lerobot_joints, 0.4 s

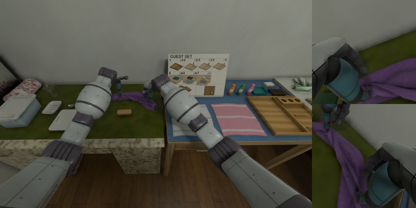R joints 69 11 -41 80 26 -66 17, 869 51 783, 4 7 -100, 92 39 7, 36, tips 21 30 153, 30 86 155, 6 86 154. L joints 68 19 -21 72 12 -70 31, 948 276 786, 4 -3 -100, -96 -27 -3, 35, tips 21 -30 153, 30 -86 154, 6 -86 155. Torso joints 438. Base. Head 0 46. Camera 217 0 1393, 70 0 -72, 0 -100 0
{"right_j1.pos": 69.2, "right_j2.pos": 11.2, "right_j3.pos": -41.0, "right_j4.pos": 79.6, "right_j5.pos": 25.6, "right_j6.pos": -65.8, "right_j7.pos": 17.1, "right_grip.pos": 30, "right_thumb_x.pos": 21.4, "right_thumb_y.pos": 29.9, "right_thumb_z.pos": 153.5, "right_index_x.pos": 29.7, "right_index_y.pos": 86.1, "right_index_z.pos": 155.0, "right_middle_x.pos": 5.9, "right_middle_y.pos": 86.0, "right_middle_z.pos": 154.3, "left_j1.pos": 68.0, "left_j2.pos": 19.1, "left_j3.pos": -21.4, "left_j4.pos": 71.8, "left_j5.pos": 12.0, "left_j6.pos": -70.4, "left_j7.pos": 30.5, "left_grip.pos": 30, "left_thumb_x.pos": 21.2, "left_thumb_y.pos": -30.4, "left_thumb_z.pos": 153.5, "left_index_x.pos": 29.7, "left_index_y.pos": -85.8, "left_index_z.pos": 154.5, "left_middle_x.pos": 6.0, "left_middle_y.pos": -86.1, "left_middle_z.pos": 154.7, "t1.pos": 437.7, "forward.pos": 0.0, "left.pos": 0.0, "turn_left.pos": 0.0, "pan.pos": -0.1, "tilt.pos": 45.8}

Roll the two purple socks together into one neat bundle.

{"right_j1.pos": 73.1, "right_j2.pos": 12.6, "right_j3.pos": -43.5, "right_j4.pos": 74.0, "right_j5.pos": 41.7, "right_j6.pos": -62.1, "right_j7.pos": -3.2, "right_grip.pos": 30, "right_thumb_x.pos": 21.3, "right_thumb_y.pos": 29.5, "right_thumb_z.pos": 153.4, "right_index_x.pos": 30.1, "right_index_y.pos": 86.8, "right_index_z.pos": 154.5, "right_middle_x.pos": 6.0, "right_middle_y.pos": 86.2, "right_middle_z.pos": 154.9, "left_j1.pos": 68.3, "left_j2.pos": 18.4, "left_j3.pos": -22.1, "left_j4.pos": 71.0, "left_j5.pos": 9.2, "left_j6.pos": -70.8, "left_j7.pos": 32.6, "left_grip.pos": 29, "left_thumb_x.pos": 21.0, "left_thumb_y.pos": -30.5, "left_thumb_z.pos": 153.5, "left_index_x.pos": 29.8, "left_index_y.pos": -85.7, "left_index_z.pos": 154.5, "left_middle_x.pos": 6.2, "left_middle_y.pos": -86.4, "left_middle_z.pos": 154.3, "t1.pos": 438.3, "forward.pos": 0.0, "left.pos": 0.0, "turn_left.pos": 0.0, "pan.pos": -0.1, "tilt.pos": 45.8}
